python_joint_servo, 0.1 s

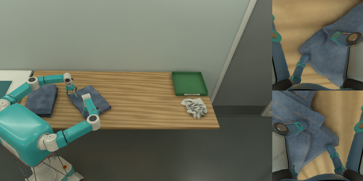R joints 86 45 -77 88 -89 85 84, 513 -164 31, 0 -1 -100, -92 40 0, 55, tips 0 -34 123, 92 0 112, 0 34 123, -92 0 112. L joints 87 30 -73 54 -93 84 28, 616 149 30, 7 -1 -100, 97 -24 7, 55, tips 0 34 123, 92 0 112, 0 -34 123, -96 0 108. Torso joints 355. Base. Camera -347 -1170 1643, 60 37 -71, 56 -83 4
right.servo_j([1.500, 0.782, -1.344, 1.527, -1.546, 1.482, 1.460])
right.gripper.move(0.055)
right.move_thumb(0.000, -0.034, 0.123)
right.move_index(0.092, 0.000, 0.112)
right.move_middle(0.000, 0.034, 0.123)
right.move_ring(-0.092, 0.000, 0.112)
left.servo_j([1.523, 0.523, -1.276, 0.945, -1.625, 1.468, 0.481])
left.gripper.move(0.055)
left.move_thumb(0.000, 0.034, 0.123)
left.move_index(0.092, 0.000, 0.112)
left.move_middle(0.000, -0.034, 0.123)
left.move_ring(-0.096, 0.000, 0.108)
torso.move(0.355)
base.move(0.000, 0.000, 0.000)

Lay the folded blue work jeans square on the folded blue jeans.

right.servo_j([1.497, 0.780, -1.346, 1.526, -1.547, 1.479, 1.461])
right.move_index(0.096, 0.000, 0.108)
right.move_middle(0.000, 0.035, 0.123)
right.move_ring(-0.095, 0.000, 0.109)
left.servo_j([1.520, 0.523, -1.277, 0.941, -1.626, 1.466, 0.477])
left.move_index(0.095, 0.000, 0.109)
left.move_middle(0.000, -0.035, 0.123)
